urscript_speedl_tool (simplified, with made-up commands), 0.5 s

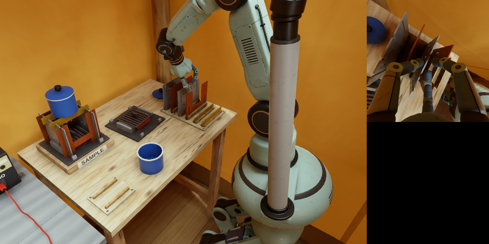R 26 586 1063, 33 86 38, 79 -4 -61, 23, tips 0 -19 146, 17 10 147, -17 10 147. Base. Camera 730, 0 60 80, 100 0 0

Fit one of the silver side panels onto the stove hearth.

speedl(in_tool([-0.018, 0.000, 0.029, 0.00, 0.00, 0.00]), a=5)
rq_move(214)
set_thumb([0.000, 0.000, 0.000])
set_index([0.000, 0.000, 0.000])
set_middle([0.000, 0.000, 0.000])
set_base([0.000, 0.000, 0.000])
